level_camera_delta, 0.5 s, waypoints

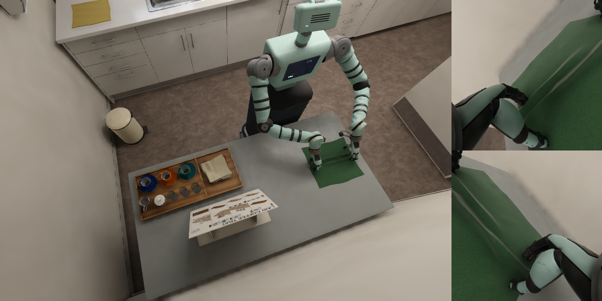R 524 1214 424, 0 100 0, 29 0 -96, 42, tips 12 9 105, 17 63 105, 4 66 105. L 754 1213 496, -1 100 -1, -30 0 96, 69, tips 13 1 104, 17 -80 105, 3 -81 105. Base. Camera 2066, -2 92 40, 100 2 0

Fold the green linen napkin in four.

R501501497506500502501t500502500i500506500m500503500 L501501497507500502501t500500500i500500500m500499500 B500500500
